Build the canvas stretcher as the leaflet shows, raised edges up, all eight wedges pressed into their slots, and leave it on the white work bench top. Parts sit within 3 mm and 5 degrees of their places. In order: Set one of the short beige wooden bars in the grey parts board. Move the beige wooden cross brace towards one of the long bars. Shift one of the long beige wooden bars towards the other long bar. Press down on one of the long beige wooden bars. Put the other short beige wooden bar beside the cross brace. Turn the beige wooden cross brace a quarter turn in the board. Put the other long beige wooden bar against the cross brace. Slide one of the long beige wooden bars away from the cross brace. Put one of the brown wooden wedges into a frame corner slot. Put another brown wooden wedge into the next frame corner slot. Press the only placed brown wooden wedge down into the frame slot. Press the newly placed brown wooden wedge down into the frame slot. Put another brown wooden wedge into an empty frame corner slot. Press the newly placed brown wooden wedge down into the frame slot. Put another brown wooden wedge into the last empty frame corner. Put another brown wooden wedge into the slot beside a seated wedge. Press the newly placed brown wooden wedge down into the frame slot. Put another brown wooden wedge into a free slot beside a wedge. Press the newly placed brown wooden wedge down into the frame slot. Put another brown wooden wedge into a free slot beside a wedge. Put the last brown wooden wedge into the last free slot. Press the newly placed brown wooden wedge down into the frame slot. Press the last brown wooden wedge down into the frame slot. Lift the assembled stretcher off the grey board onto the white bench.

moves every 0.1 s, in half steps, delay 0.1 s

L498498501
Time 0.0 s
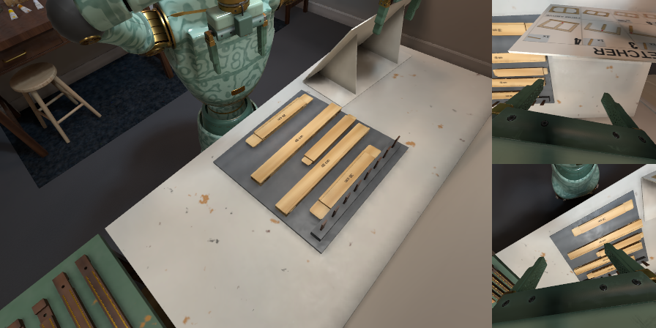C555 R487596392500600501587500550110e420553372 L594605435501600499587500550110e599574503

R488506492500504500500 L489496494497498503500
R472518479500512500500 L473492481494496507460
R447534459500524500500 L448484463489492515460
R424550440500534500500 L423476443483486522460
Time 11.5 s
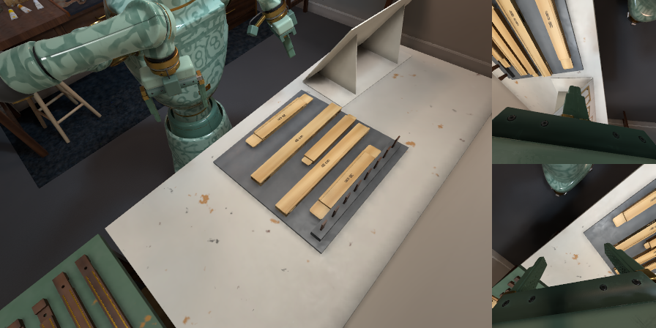C555 R449615373500600500594500534110e381570355 L526628443537592492476518595000e550566503

L515506513504498507500
L535514530511496511500
L564522552518492499500
L584526563524488479500
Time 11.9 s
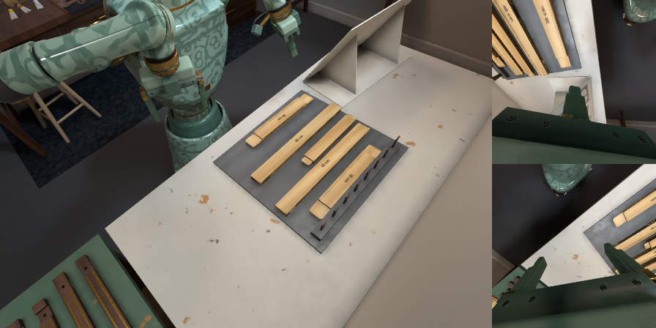C555 R449615373500600500594500534110e381570355 L530630445533594495474514595000e551568507

L590532552523490466500
L584538532516494465500
L573538504509498475500
L562530481
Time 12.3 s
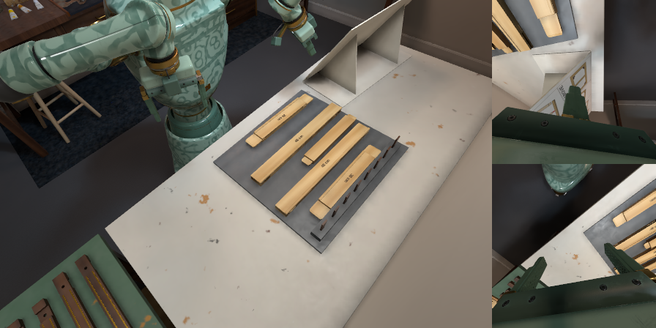C555 R449615373500600500594500534110e381570355 L547637455549586511469506595000e551568510

L551516461
L544506454
L544506448
L546506447
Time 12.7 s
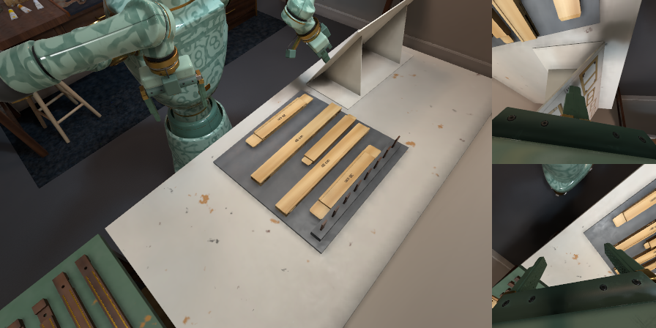C555 R449615373500600500594500534110e381570355 L558640449553584513469506595000e552570505

L546504447
L549504450
L550504451
L553504451
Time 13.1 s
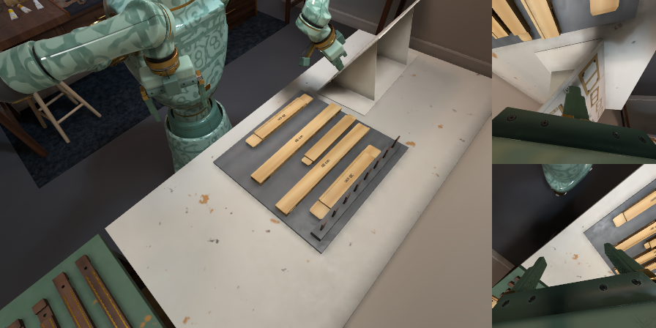C555 R449615373500600500594500535110e381570355 L568640438553584513468505595000e551571498

L552504453
L553504454
L554502458
L556502460
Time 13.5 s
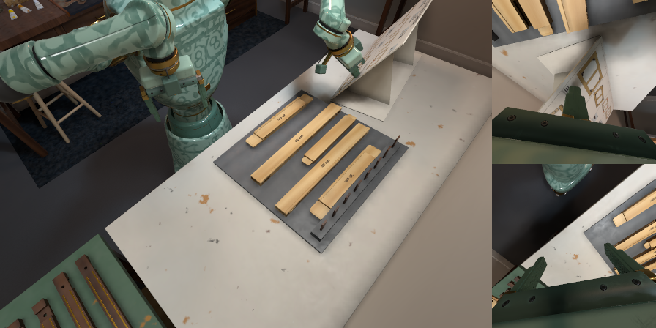C555 R449615373500600500594500534110e381570355 L578640428553584513468505595000e550574490

L557502461
L553502462
L543502469
L526500478
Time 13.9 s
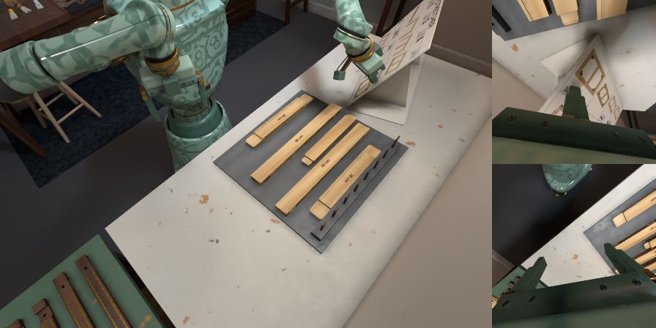C555 R449615373500600500594500534110e381570355 L590641421553584513469505595000e549578483

L497492480
L466482477499500499500
L431472478494496503500
L403468486489488511500
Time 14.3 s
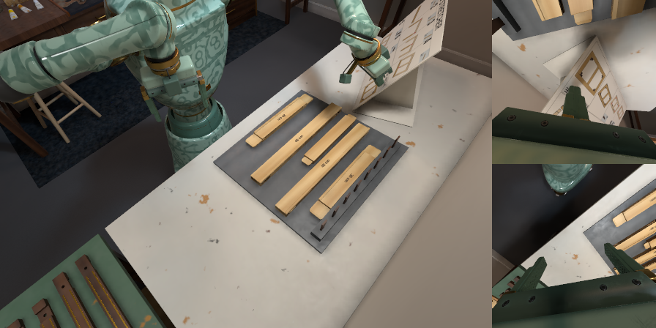C555 R450615373500600500594500535110e381570355 L590639416553584513469506595000e547578478

L388476511481476521500
L379486537476466529540e521488558
L375492552474458536540e530508571
L373492556475456541540e530518574
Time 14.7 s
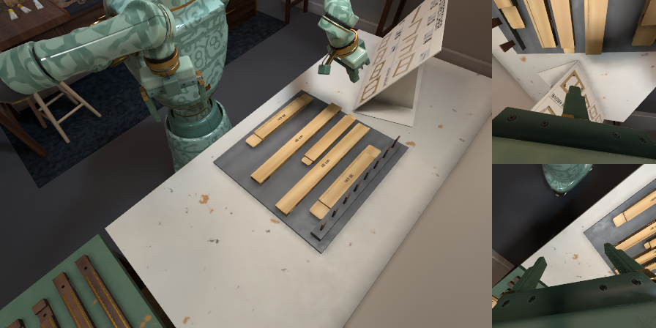C555 R449615373500600500594500534110e381570355 L568634418541591509454512588000e548573484

L373494556480454542540e526522570
L379492554484454541540
L403494544488464534523
L433494532494474525500
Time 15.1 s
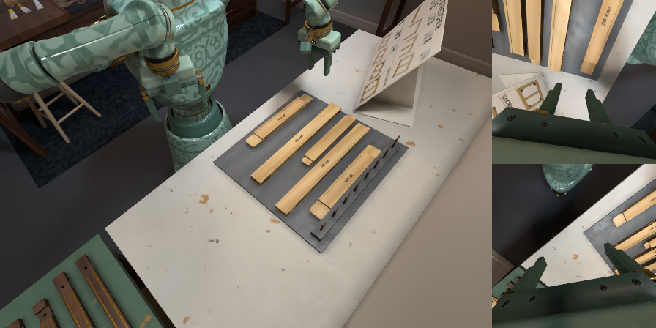C555 R449615373500600500594500535110e381570355 L543633429512599502426508567046e553577498

L464498515498486516500
L486498505
hold
hold
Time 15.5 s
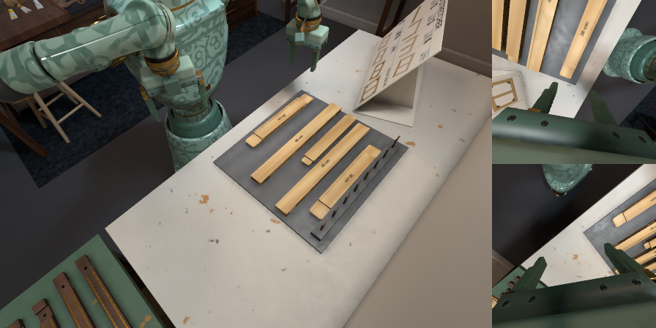C555 R449615373500600500594500534110e381571355 L534632433500600500418500558060e555580502

L499500501
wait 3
B501500500
B504500500
B509500500
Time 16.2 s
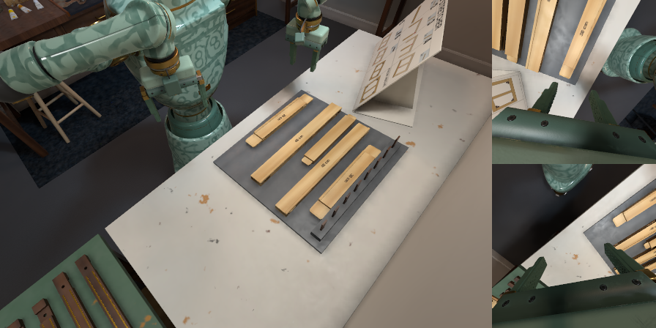C555 R449615373500600500594500535110e381570355 L534632434500600500418500558060e555580502

B513501500
B517501500
B520502499
B521502499
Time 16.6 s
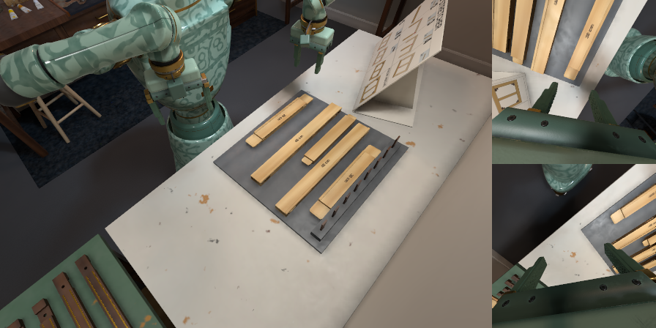C555 R453615369500600500594500534110e385571351 L538632430500600500418500558060e558580499

B521502500
B520501500
B518501500
B515501500
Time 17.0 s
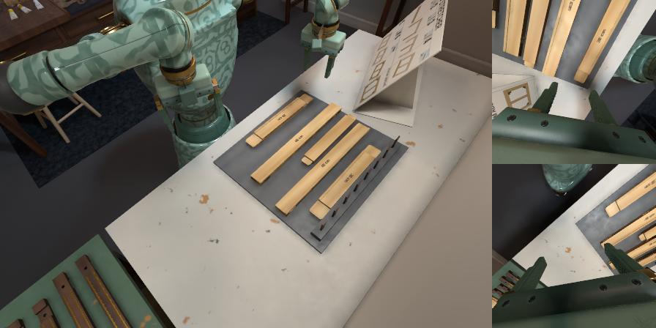C555 R460615364500600500594500534110e391570346 L544632424500600500419500558060e565580493

B511501500
B506500499
hold
hold
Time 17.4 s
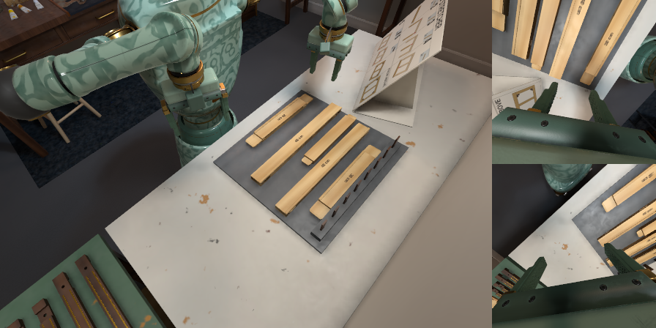C555 R463615361500600500594500534110e394570343 L548632421500600500419500558060e569580490

hold
hold
hold
hold
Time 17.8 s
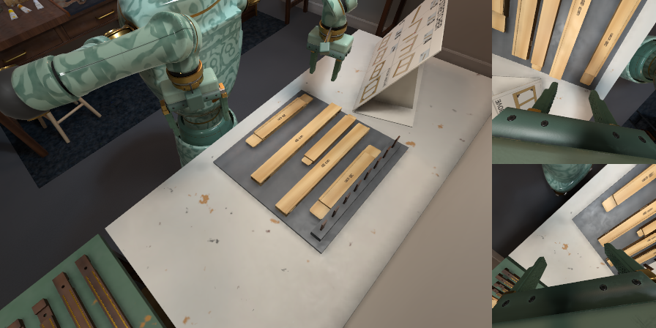C555 R463615360500600500594500534110e394570343 L548632421500600500419500558060e569580490

R499498501
L499498501
R499496501e501506499 L499496501e503506500
Re503514497 Le504510499
Re503518497 L500498500e506516497
Re504520499 Le506516497
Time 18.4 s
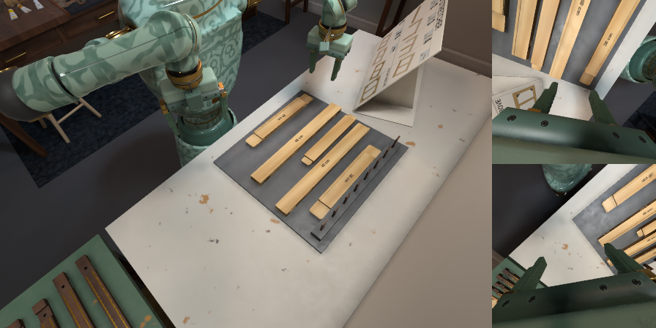C555 R463615361500600500594500534110e395572343 L548632421500600500419500558060e569581490

Re506522497 Le507520496
Re507524496 Le507520496
Re509522497 Le507520496
Re509524497 Le506520494
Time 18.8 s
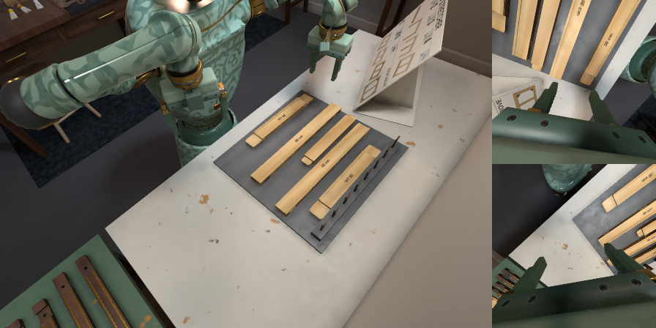C555 R463615361500600500594500534110e396576342 L548632421500600500419500558060e570585489

Re509522497 Le506520494
R500500500e509518497 L500500500e506518494
Re506514497 Le504512496
hold
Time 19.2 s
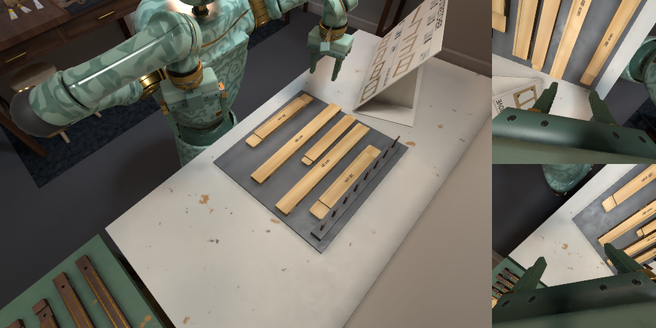C555 R463615360500600500594500534110e397581341 L548632421500600500419500558060e572589488

hold
hold
hold
hold
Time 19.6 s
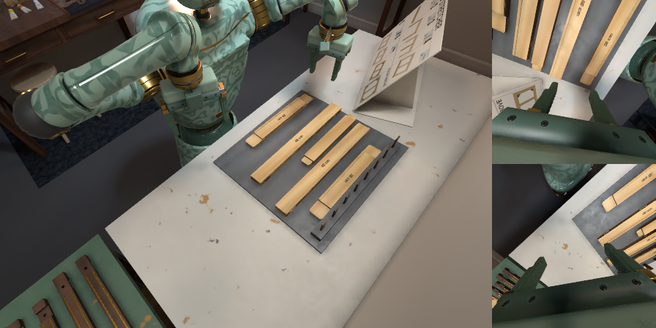C555 R463615360500600500594500534110e397582341 L548632421500600500419500558060e572590488

R504506499500516500500 L493506499500484500500
R509512497500536500500 L486510497500462500494
R517522492500560500500 L476516493500436500500
R523528486501580499500 L469522491501416499500
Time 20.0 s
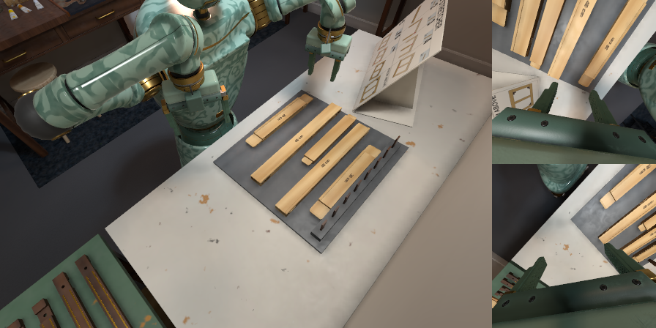C555 R464616360500600500597500523110e398583341 L546633421500600500412500547060e572591487

R526532486501592499500 L465526490500406497500
R526532486500596500500 L465526490500402497500
R526530486499596499500 L463526491499400499500
R526532486499596499500 L465526490500398500500
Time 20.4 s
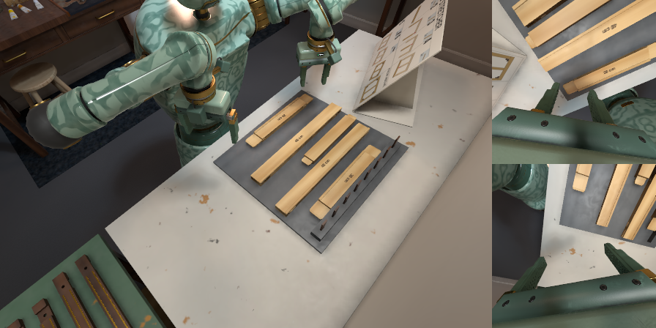C555 R469623357499600501592501461110e403586338 L540638419500600500401500485054e573596481

R526532486499596499500 L465526490500400500500
R527532485500598497500 L465526490501398499500
R527532485500596497500 L463526491500400497500
R526532486501596499500 L463524491500400497500
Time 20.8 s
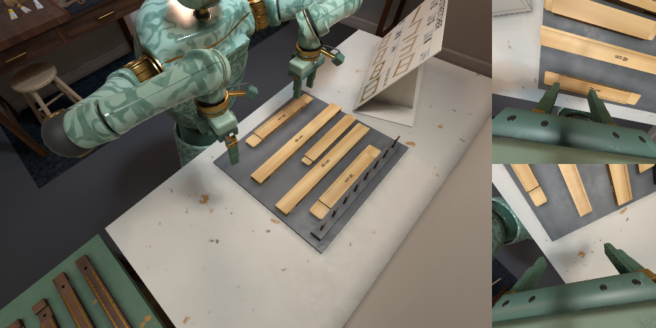C555 R475630354500600500545500411110e407591336 L533644416500600500436500423054e573602474

R526532486500596500500e523518495 L463526491499400499500
R526532486499596499500 L465526490500400500500
R526532486499594499500 L465526490500400500500
R524530487499590499500 L463526491501400499500
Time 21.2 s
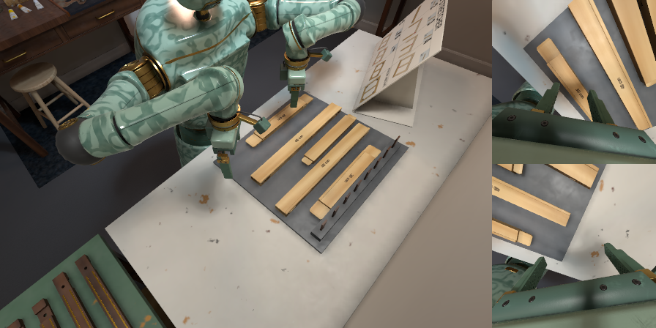C555 R480636350500600500478500402110e412596334 L525649414500600500503500400054e572610467

R518522490500570500500 L468532493500412497500
R513516493501550499500 L475536494499428499500
R506508497500526497500 L483534497500456500500
R500502500499508499500 L492528500500480500500
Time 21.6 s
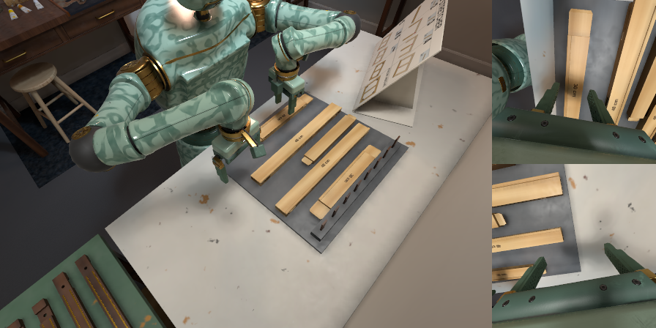C555 R484642348500600501432500427110e416600333 L519656412500600500562500422054e570619460

R499498501
L499504501
hold
hold
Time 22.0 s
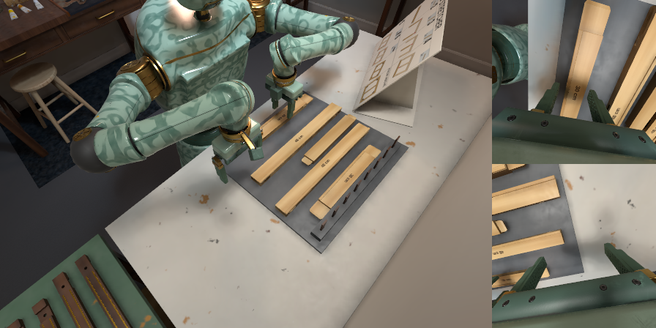C555 R485642348500600500429500429110e416600333 L518660412500600500569500428054e569623459

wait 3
R499498501 L503498500
hold
hold
L499500501
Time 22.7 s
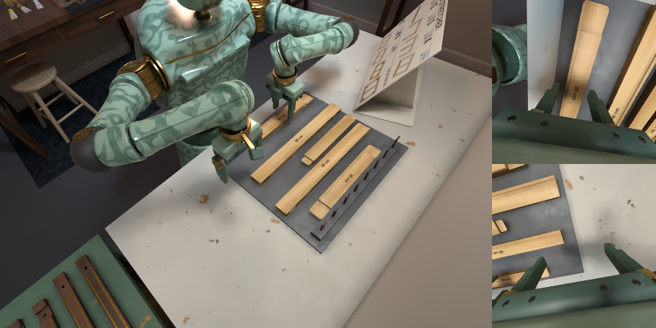C555 R484642348500600500429500429110e416600333 L518660412500600500569500427054e569622459

hold
R503498503500498500500 L499502501
R517502511500488500500 L501512499499500501500
R534506523500476500460 L503524497
R562512537500456500460 L503530497
R586516550500440500460 L500528500
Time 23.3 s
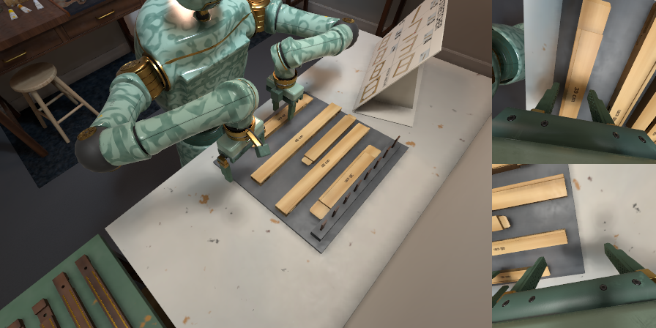C555 R488642350500600500435500424105e420600333 L518662412500600499569500427054e570625460

R597518559500432500469 L499518501
R601518563500428500500 L499508501497500500460
R603520562500428500500 L499500501497500500460
R603520562500428497500 L499498501500500500460
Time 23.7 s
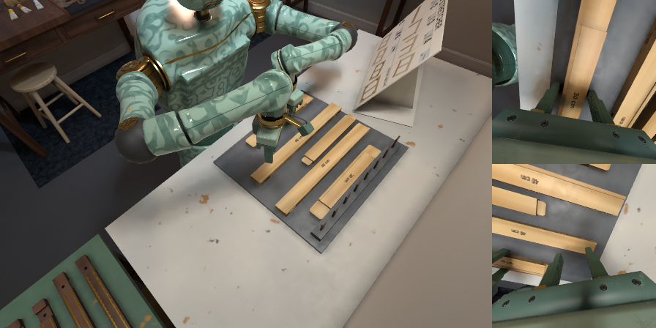C555 R507646361499600500477500403043e440599338 L518666411500600499569499427049e569627461

R601520560500428497500 L500498500500500500490
R603518562500426497500 L500496500500500500490
R603518562500426497500 L499482501500500500490
R600520559499428499500 L499468501
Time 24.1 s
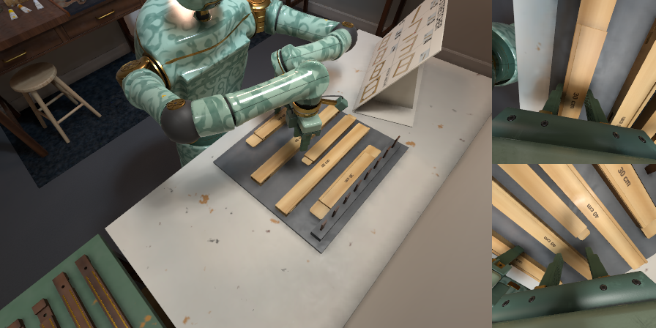C555 R529650373499600501528501404043e461599350 L519666411500600499569499428040e570627461

R586524550499438499500 L501464501500504500500
R569530542500452497500 L507466507500512500500
R541530524500472497500 L518464516500532500500
R518524510500488497500 L531464523500552500500
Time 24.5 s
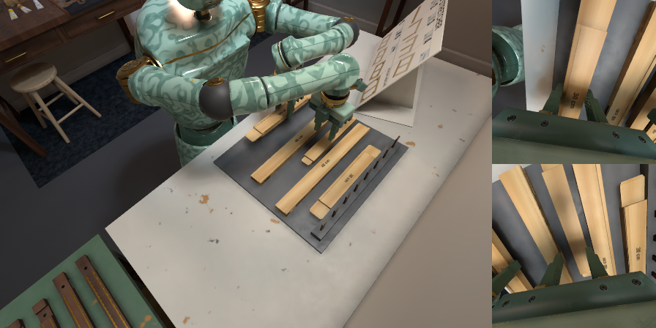C555 R547656383499600501567501425043e478602367 L519660412500600499566499425040e570623461

R506514503500496497500 L541468530500568500500
L546476536500576500500e519472560
L549480539500580500500
L549480539500580500500
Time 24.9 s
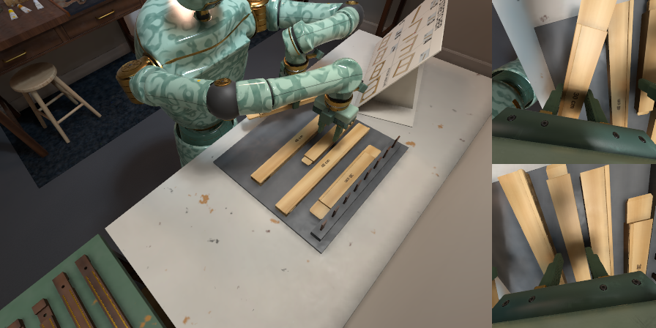C555 R550659384500600501571501429043e480604369 L527654418500600499526499404040e574615471

L549478539500580500500
R497498500 L549478539500582500500
L548480537500580500500
L545482534500576500500
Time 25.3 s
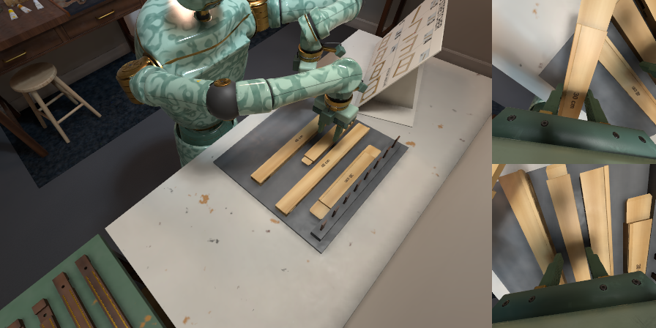C555 R550659384500600501571501429043e479604369 L538650426500600499468499405040e577609485

L535484527500558500500
L524488519500540500500
L511494509500520500500
hold
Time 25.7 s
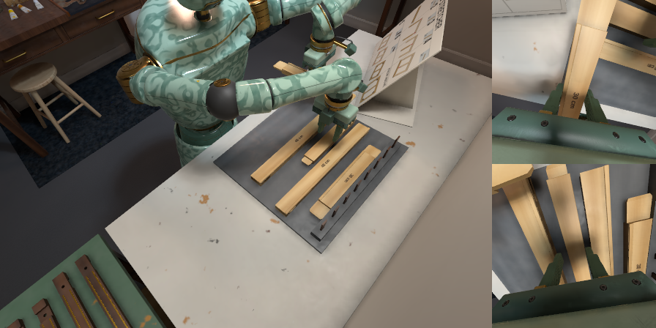C555 R550659384500600501571501429043e479604369 L546647431499600499431499427040e576606496

hold
L499498501
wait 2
R501504501499500501500
R504510501499498501500
R504514501
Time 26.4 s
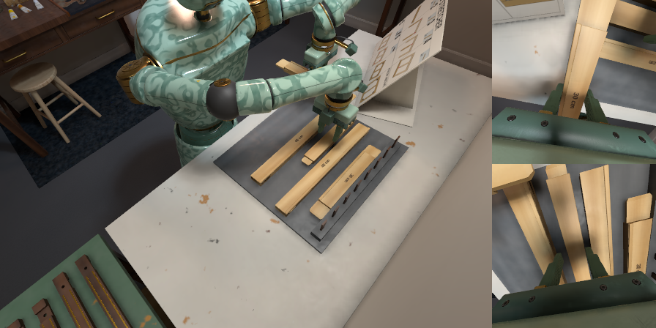C555 R550660384500600501571501429043e480604369 L546647432499600499429499429040e576606496

R501514501
R499516501
R499518501
R500518500
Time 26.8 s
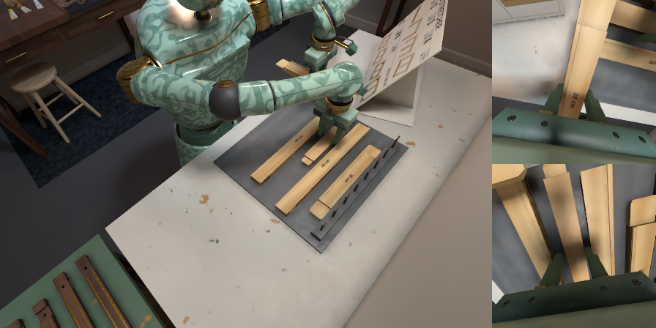C555 R550663384499600500571501430043e480606370 L546647432499600499429499429040e576606496

R500516500
R499510501
hold
hold
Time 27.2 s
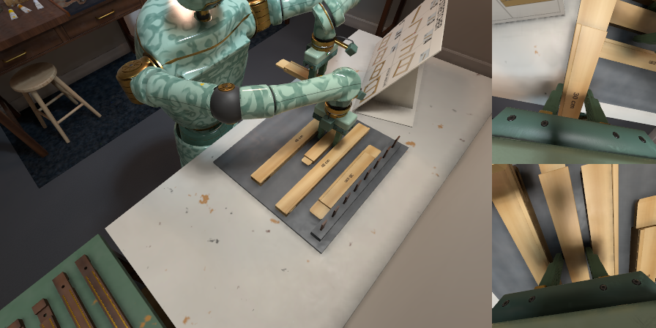C555 R551666384499600500571501430043e481608369 L546647432499600499429499429040e576606496

hold
R497498500500500500460
R497498500500500500460
R499498501500500500465
hold
